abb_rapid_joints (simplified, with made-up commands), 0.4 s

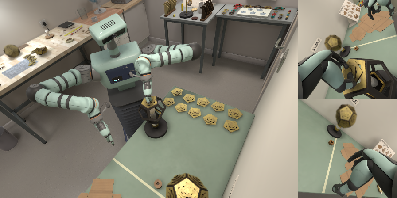R joints 112 70 -93 114 -125 68 -133, 535 -147 213, 0 1 -100, 98 20 0, 47, tips 13 -1 103, 13 80 103, 5 37 63. L joints 102 65 -60 131 112 -109 115, 428 102 275, 1 0 -100, -99 15 -1, 8, tips 15 -25 90, 15 -52 92, 5 -38 53. Torso joints 217. Base. Camera 1026 39 927, -68 7 -73, 27 95 -16
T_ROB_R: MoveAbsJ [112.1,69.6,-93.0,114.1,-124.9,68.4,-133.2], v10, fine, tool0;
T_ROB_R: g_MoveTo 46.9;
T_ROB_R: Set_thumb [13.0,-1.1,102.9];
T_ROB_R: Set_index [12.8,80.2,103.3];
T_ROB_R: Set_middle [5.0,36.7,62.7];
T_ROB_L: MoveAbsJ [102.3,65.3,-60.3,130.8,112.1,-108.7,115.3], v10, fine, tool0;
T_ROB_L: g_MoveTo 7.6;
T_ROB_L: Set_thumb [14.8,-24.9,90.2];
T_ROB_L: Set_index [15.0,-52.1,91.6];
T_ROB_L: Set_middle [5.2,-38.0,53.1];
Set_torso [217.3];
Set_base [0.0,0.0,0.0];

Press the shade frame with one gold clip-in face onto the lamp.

T_ROB_R: g_MoveTo 47.3;
T_ROB_R: Set_thumb [12.2,-1.5,103.0];
T_ROB_R: Set_index [12.9,80.3,103.2];
T_ROB_R: Set_middle [5.0,36.6,62.9];
T_ROB_L: MoveAbsJ [101.9,64.9,-60.3,130.5,111.6,-108.4,114.7], v10, fine, tool0;
T_ROB_L: g_MoveTo 0.0;
T_ROB_L: Set_thumb [14.8,-29.9,88.0];
T_ROB_L: Set_index [15.9,-46.0,88.5];
T_ROB_L: Set_middle [5.2,-37.8,53.9];
